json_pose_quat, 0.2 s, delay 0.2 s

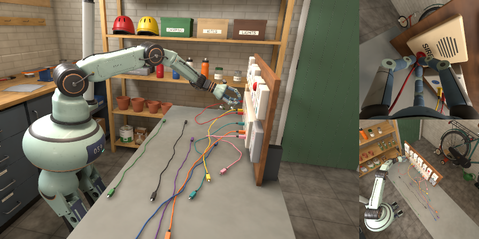R 673 487 98, 93 -2 -36, 17 -86 47, 11, tips 0 -16 146, 7 3 144, -16 8 145. Base. Camera 621 -855 477, -19 91 -36, 98 22 3
{"arm": {"position": [0.673, 0.487, 0.098], "rotation": [0.153, 0.797, 0.210, 0.545], "gripper": 0.011, "thumb": [0.000, -0.016, 0.146], "index": [0.007, 0.003, 0.144], "middle": [-0.016, 0.008, 0.145]}, "base": [0.000, 0.000, 0.000]}

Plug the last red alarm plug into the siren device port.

{"arm": {"position": [0.657, 0.487, 0.092], "rotation": [0.171, 0.736, 0.197, 0.625], "gripper": 0.009, "thumb": [0.000, -0.015, 0.146], "middle": [-0.013, 0.007, 0.145]}, "base": [0.000, 0.000, 0.001]}
